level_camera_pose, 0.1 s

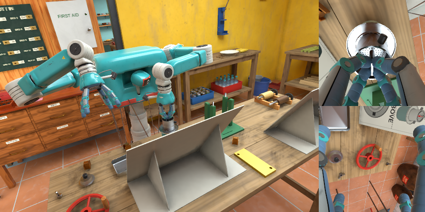R -240 264 576, 22 88 -41, -22 -37 -90, 126, tips 0 -73 123, 72 0 123, 0 72 123, -72 0 123. L -7 411 738, 0 100 1, -76 0 65, 3, tips 0 8 122, 8 0 123, 0 -8 123, -9 0 123. Base. Camera 1358, -5 43 90, 99 11 0
R440566394522588459478463410126t500500500i500500500m500500500r500500500 L498603435500600501424500565003t500500500i500500500m500500500r500500500 B500500500

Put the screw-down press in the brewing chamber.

L498603434500600501458500591000t501487492i481503488m502517489r516503490
